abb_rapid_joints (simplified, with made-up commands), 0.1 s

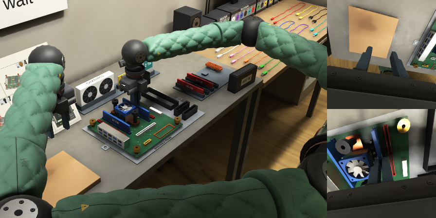R joints 86 30 -87 99 -93 92 72, 783 -25 58, -1 0 -100, -6 -100 0, 5. L joints 105 57 -99 106 -81 91 -136, 758 337 175, 0 0 -100, -6 -100 1, 42. Torso joints 624. Camera 50 830 823, 48 -67 -57, -80 -60 3
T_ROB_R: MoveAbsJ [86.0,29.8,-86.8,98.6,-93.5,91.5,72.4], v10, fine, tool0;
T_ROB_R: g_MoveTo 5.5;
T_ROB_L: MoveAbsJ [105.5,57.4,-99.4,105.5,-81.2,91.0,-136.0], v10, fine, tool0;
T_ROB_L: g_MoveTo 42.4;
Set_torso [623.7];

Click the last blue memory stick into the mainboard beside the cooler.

T_ROB_R: MoveAbsJ [85.7,29.8,-87.1,98.5,-94.0,91.2,72.3], v30, fine, tool0;
T_ROB_R: g_MoveTo 0.5;
T_ROB_L: MoveAbsJ [105.4,57.3,-99.4,105.4,-81.2,91.0,-136.1], v10, fine, tool0;
